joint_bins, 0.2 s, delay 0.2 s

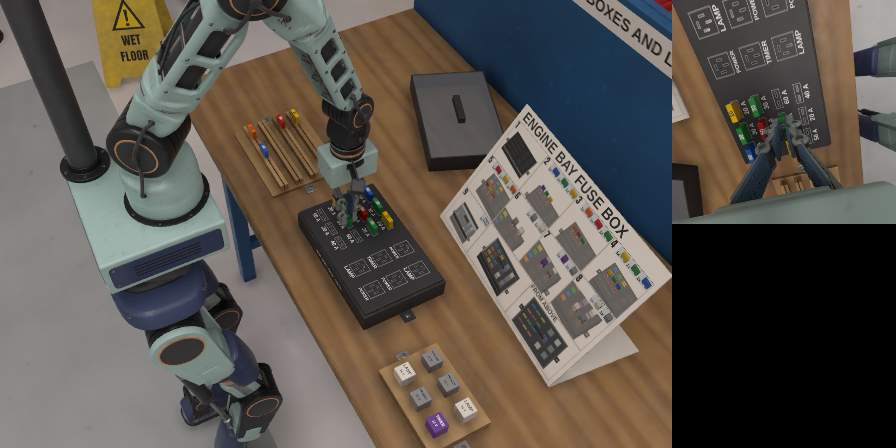R joints 41 28 29 137 -36 23 -71, 347 -80 77, 0 0 -100, -100 -1 0, 8. Torso joints 430. Base. Camera -72 -873 1156, 28 56 -78, 89 -45 -1

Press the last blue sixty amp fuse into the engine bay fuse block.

129 127 130 128 129 129 127 41 128 128 128 128
